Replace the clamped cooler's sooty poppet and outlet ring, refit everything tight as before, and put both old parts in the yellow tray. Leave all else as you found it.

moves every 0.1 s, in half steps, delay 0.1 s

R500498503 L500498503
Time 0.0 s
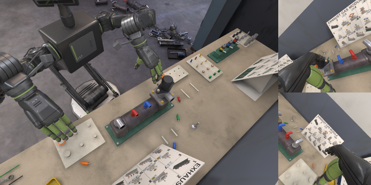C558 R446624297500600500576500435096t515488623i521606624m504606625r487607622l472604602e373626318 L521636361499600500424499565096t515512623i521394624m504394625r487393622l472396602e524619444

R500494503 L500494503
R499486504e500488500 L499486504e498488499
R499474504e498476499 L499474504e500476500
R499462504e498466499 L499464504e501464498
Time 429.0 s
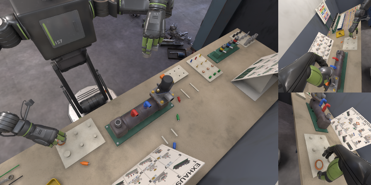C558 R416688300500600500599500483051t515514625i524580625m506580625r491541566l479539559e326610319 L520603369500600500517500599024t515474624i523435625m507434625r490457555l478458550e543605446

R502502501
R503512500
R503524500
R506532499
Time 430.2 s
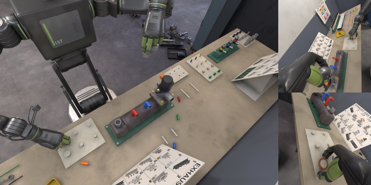C558 R418699299500600500599500483052t514513625i524580625m506580625r491541566l479539559e331613316 L519603369500600500517500599024t516474624i524435625m507434625r490457555l478458550e543605446

Rm500501500
hold
R499500502t501500499i500501500
R499498502t501505500i500495500m500495500
hold
Rt500505500i500495500m500495500
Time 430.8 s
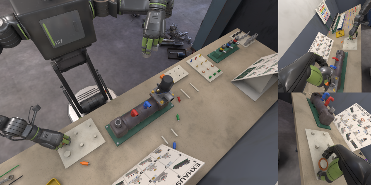C558 R418699299500600500599500483050t515514624i524579625m506579625r491541566l479539559e331613316 L520603369500600500517500599024t516474624i523435625m507434625r490457555l478458550e543605446

R497496503t500504500i500495500m500495500
Rt500504500
Rt500501500i500499500m500499500
Rt500502499r500500498l500500499
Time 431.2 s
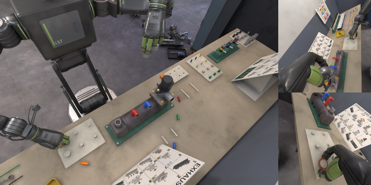C558 R418699299500600500599500483039t515519625i524572626m506574626r491541566l479539559e331613316 L520603369500600500517500599024t516474624i523435625m507434625r490457555l478458550e543605446

Rt500504499i499498499m500497499r499500497l500500498
hold
Ri500498500r500500497l501501498
hold
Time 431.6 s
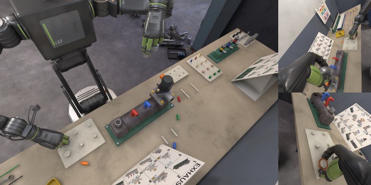C558 R418699299500600500599500483038t515520624i523572625m506574625r490540564l478539557e331613316 L520603369500600500517500599024t516474624i523435625m507434625r490457555l478458550e543605446

hold
R499492502l500500499
R499484502
R499480502
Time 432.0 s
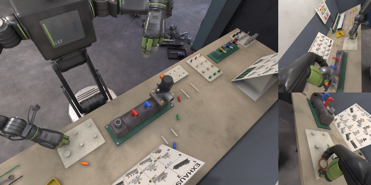C558 R418698299500600500599500483038t515520624i524572625m506573625r490541562l479540556e331613316 L520603369500600500517500599024t516474624i523435625m507434625r490457555l478458550e543605446

R499476502
R499468502
R500460503
R502458501
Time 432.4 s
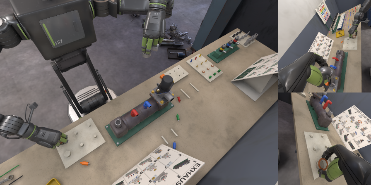C558 R418691299500600500599500483038t515520624i524572625m506573625r490540562l479540556e328610318 L520603369500600500517500599024t516474624i523435625m507434625r490457555l478458550e543605446

R499464502
R499478502
hold
hold
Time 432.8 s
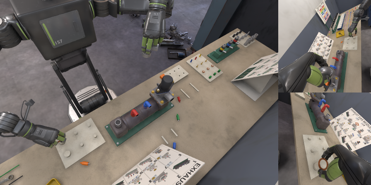C558 R418686299500600500599500483038t515520624i524572625m506573625r490540562l479540556e327609318 L520603369500600500517500599024t516474624i523435625m507434625r490457555l478458550e543605446

hold
hold
R499482502
R499460502
R499434502
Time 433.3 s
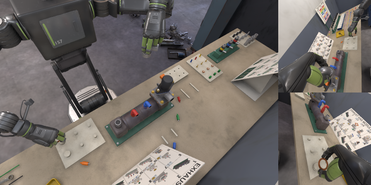C558 R418683299500600500599500483038t515520624i524572625m506573625r490540562l479540556e326608319 L520603369500600500517500599024t516474624i523435625m507434625r490457555l478458550e543605446

R499412502
R499398504
R505394504
R522400508
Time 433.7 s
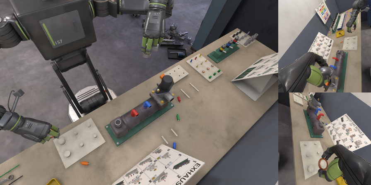C558 R418665299500600499599500483038t515520624i524572625m506573625r490540562l479540556e323606321 L519603369500600500517500599024t516474624i523435625m507434625r490457555l478458550e543605446

R544412512502498501500e534476474
R573444518e561472457
R596474521
R604494525
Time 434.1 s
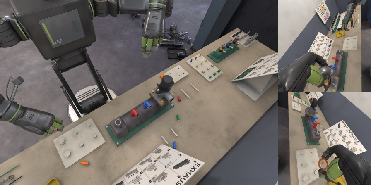C558 R433649302500600500599500484038t515520624i524572625m506573625r490540562l479540556e335600313 L520604369500600500517500599024t516474624i523435625m507434625r490457555l478458550e543605446

R602500526
R601504528
R602504526
R601504525
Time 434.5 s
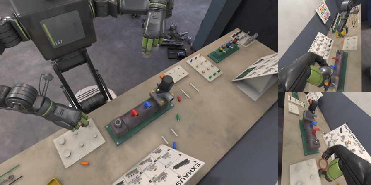C558 R453650306499600501599501484038t515520624i524572625m506573625r490540562l479540556e351598306 L520603369500600500517500599024t516474624i523435625m507434625r490457555l478458550e543605446

R601504525e604494486
R601504525e607496494
R599506524e604500502
R589510523e596504508
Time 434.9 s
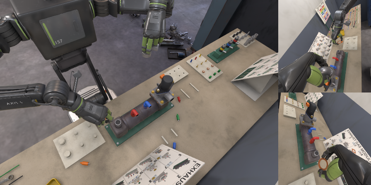C558 R479652312499600501599501484038t515520624i524572625m506573625r490540562l479540556e381598303 L520604369500600500517500599024t516474624i523435625m507434625r490457555l478458550e543605446

R573514518
R542520511
R515522504 Lt502474491i498512497
R500512500
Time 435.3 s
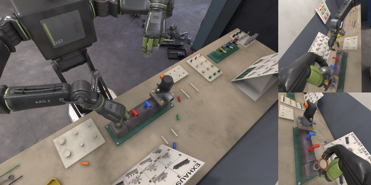C558 R490656314499600500599501484038t515520624i524572625m506573625r490540562l479540556e392600304 L520604369500600500517500599024t516474624i523435625m507434625r490457555l478458550e543605446

hold
R496498502498502499500
hold
hold
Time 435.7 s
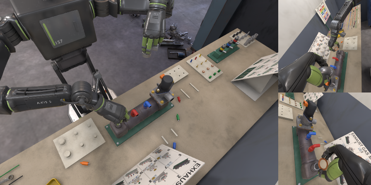C558 R490657314500600500599500483038t515520624i524572625m506573625r490540562l479540556e392600304 L520603369500600500517500599024t516473624i523434625m507434625r490457555l478458550e543605446

hold
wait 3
R496498499
hold
hold
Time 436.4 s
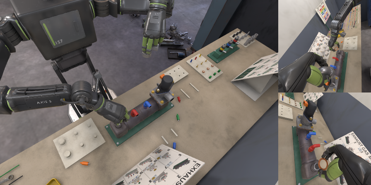C558 R490657314500600500599500483038t515520624i524572625m506573625r490540562l479540556e392600304 L520604369500600500517500599024t516473624i523434625m507434625r490457555l478458550e543605446

hold
R496510499
R496522499
R496530499
